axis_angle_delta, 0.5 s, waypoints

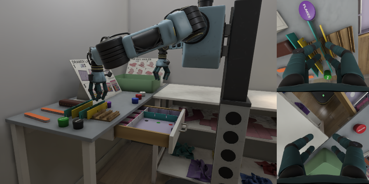R 342 -313 220, 0 0 -100, 66 75 0, 46, tips 19 -31 131, 19 32 131, -19 31 131, -19 -31 131. L 511 184 162, 0 -1 -100, -97 26 0, 9, tips 19 13 131, 19 -13 131, -19 -12 131, -19 12 131. Base. Camera -50 875 384, 42 -88 -21, -90 -44 2

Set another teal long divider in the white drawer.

right position: 0.0 0.0 0.0; thumb: 0.0 0.0 0.0; index: 0.0 0.0 0.0; middle: 0.0 0.0 0.0; ring: 0.0 0.0 0.0
left position: 8.0 7.5 2.5; rotation: 0.02 0.00 1.00 22.3; gripper: 0.9; thumb: 0.0 0.0 0.0; index: 0.0 0.0 0.0; middle: 0.0 0.0 0.0; ring: 0.0 0.0 0.0
base: 0.0 0.0 0.0
